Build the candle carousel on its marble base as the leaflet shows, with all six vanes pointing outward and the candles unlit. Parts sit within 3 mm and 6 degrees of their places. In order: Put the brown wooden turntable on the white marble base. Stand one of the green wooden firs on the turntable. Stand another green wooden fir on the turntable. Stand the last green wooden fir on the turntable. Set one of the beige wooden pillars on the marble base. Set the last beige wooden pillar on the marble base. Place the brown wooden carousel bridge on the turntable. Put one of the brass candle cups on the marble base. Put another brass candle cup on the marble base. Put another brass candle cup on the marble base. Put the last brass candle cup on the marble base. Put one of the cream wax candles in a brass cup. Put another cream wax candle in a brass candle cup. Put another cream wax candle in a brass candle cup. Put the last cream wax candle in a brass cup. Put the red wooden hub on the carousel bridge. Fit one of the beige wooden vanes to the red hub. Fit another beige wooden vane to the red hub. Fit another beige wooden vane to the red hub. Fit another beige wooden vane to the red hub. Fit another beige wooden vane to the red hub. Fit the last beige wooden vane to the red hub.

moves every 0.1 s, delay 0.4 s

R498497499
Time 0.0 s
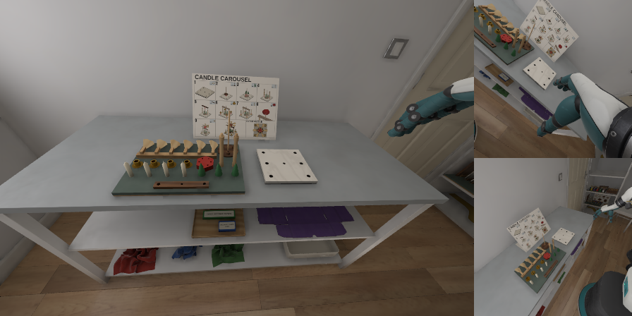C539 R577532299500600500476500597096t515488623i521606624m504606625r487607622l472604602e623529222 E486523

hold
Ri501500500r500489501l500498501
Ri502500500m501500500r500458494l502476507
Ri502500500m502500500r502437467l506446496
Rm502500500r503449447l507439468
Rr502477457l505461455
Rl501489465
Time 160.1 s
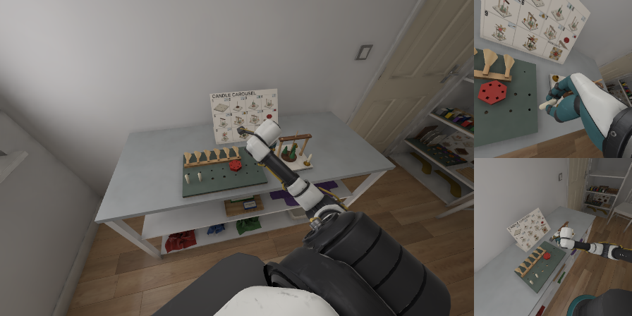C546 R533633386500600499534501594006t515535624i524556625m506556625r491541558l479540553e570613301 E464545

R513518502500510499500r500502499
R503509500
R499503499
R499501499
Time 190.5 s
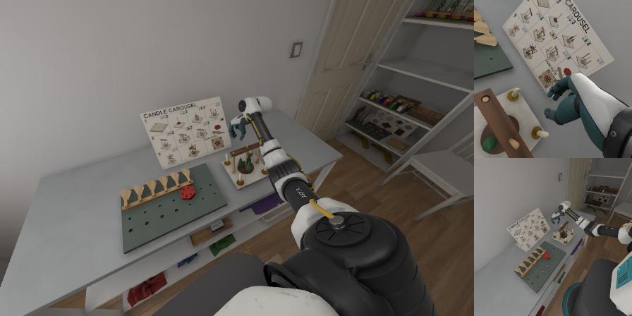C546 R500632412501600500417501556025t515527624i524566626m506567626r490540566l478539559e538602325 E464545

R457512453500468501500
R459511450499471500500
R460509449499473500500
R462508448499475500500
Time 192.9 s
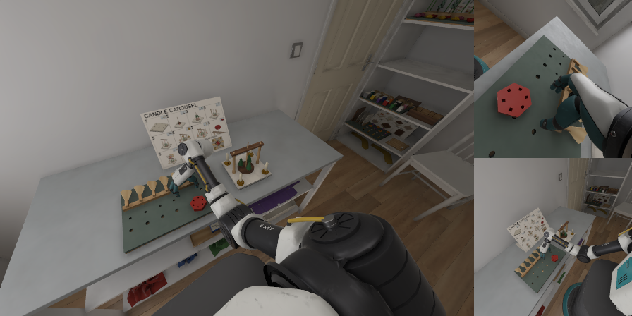C546 R445657349500600500412500452072t515503624i524590626m506590626r490540566l478539559e501621295 E464545

R507502493500496500500
R503503497
R501502498
hold
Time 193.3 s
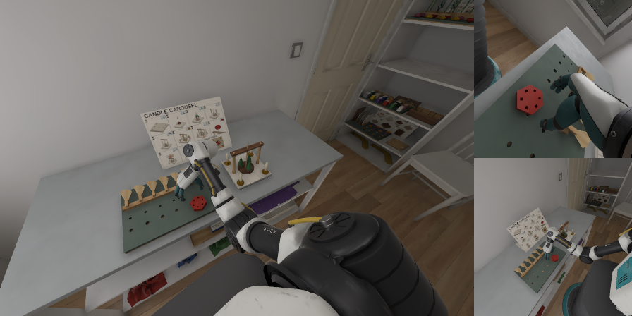C546 R452656343500600500418500442072t515503624i524590626m506590626r490540566l479539559e505624293 E464545

hold
R499498499
hold
hold
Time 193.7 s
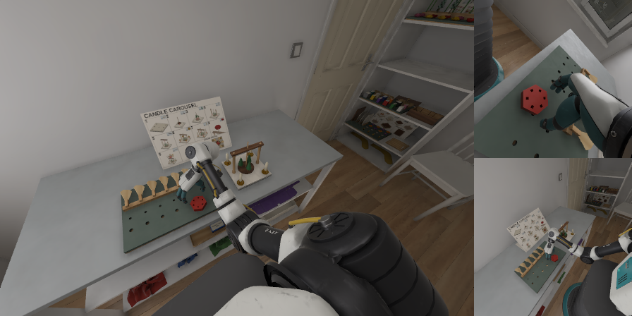C546 R453658342500600500420500440072t515503624i524590626m506590626r490540566l478539559e507625292 E464545

hold
R506495490500499500500
R512493483
R513497482
R509501487
R505502493
R501501498
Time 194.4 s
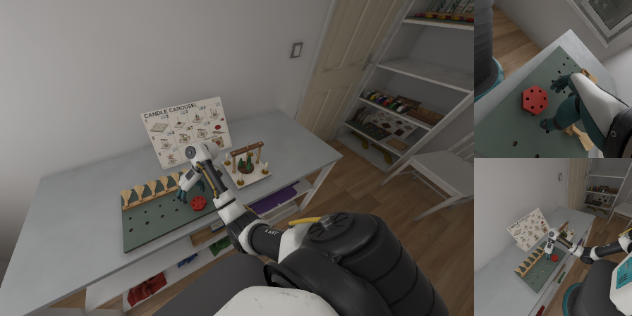C546 R454657341500600500420500440072t515503624i524590626m506590626r490540566l479539559e508625291 E464545

hold
hold
hold
R500505499
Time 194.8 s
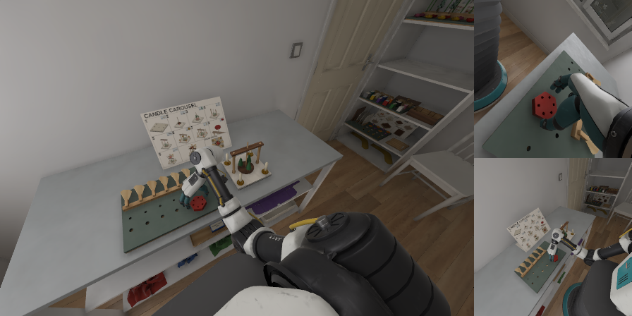C546 R458657336500600500420500440072t515503624i524590626m506590626r490540566l479539559e511629287 E464545

R500511499
R501512499
R500508499
R500505499
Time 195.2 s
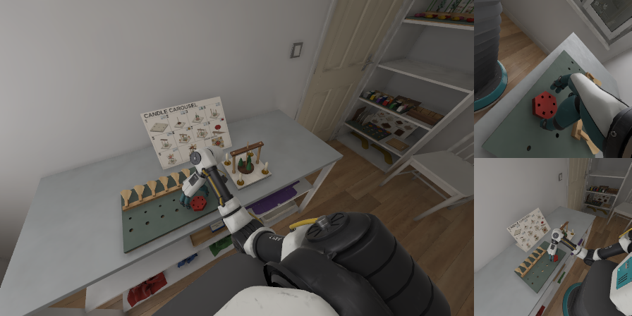C546 R458657336500600500420500440072t515503624i524590626m506590626r490540566l479539559e511629287 E464545

R499502499
R500500499
hold
hold
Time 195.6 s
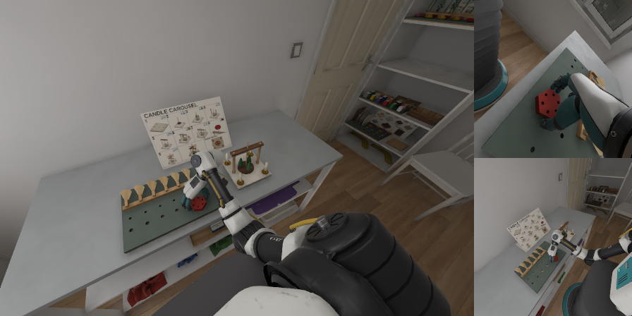C546 R458662336500600500420500440072t515503624i524590626m506590626r490540566l478539559e512629286 E464545

Rt500505500i499496500m500495500
R500498498
Ri500496500m500495500
Rt500504500i500496500m500496500
Rt500501500i500501500m500500499
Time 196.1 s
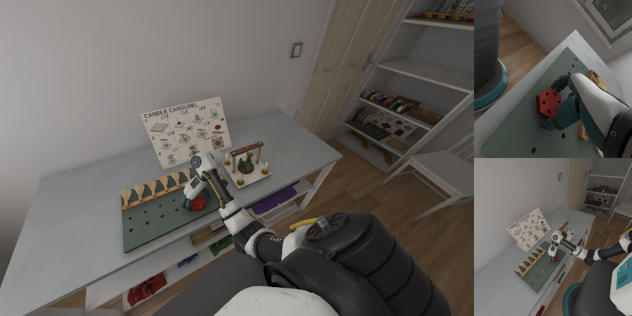C546 R458663336500600500420500440072t515503624i524590626m506590626r490540566l478539559e512629286 E464545

Rt500508500i500497500m500496499r500500499
Rt501517498i499493499m500491498r500500497l501500498
Rt502526496i499487499m500487498
R500496499t501522497i499490499r500500497l501501497
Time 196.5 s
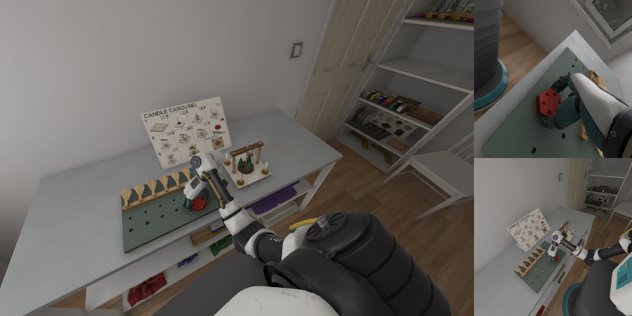C546 R458663336500600500420500440062t515508625i524585626m506584626r490540566l478539559e512629286 E464545

R500491499t501519498r500500497
R503480501500505500500t500514499i500492500m500491499l501500497
R508467506500514500500t500510499i500494500m500493499r500500497l500500498
R517459514500522500500t500508499i500496500m500494499l500500498
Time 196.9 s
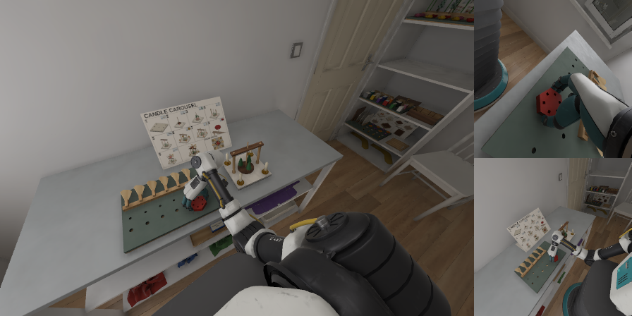C546 R458663336500600500420500440057t515511624i523584625m506583625r490540564l479539558e512629286 E464545

R527455521500528500500t500506500i500497500m500495500r500501497l500500498
R534454526500530500500i500498500m500496500l500501498
R536455529500528500500t500506500r499502499l500501499
R535456530500525500500t500507500l500501500
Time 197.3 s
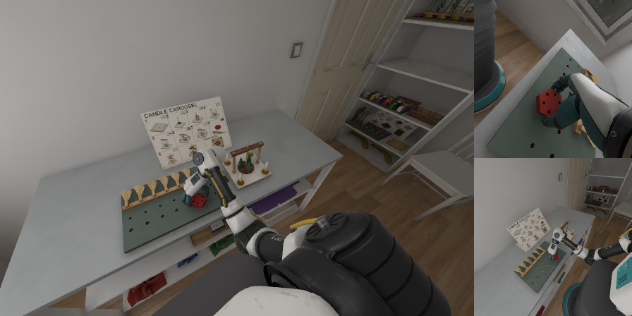C546 R460655338500600500415500448057t515511624i524583625m506583625r490540561l479539555e515629287 E464545

R534457530500522500500t500509500i500497500m500495499
R534456531500521500500
R534456531500519500500m500494499r500500499l500500499
R534460533500518500500t500510499i500496500l500501499
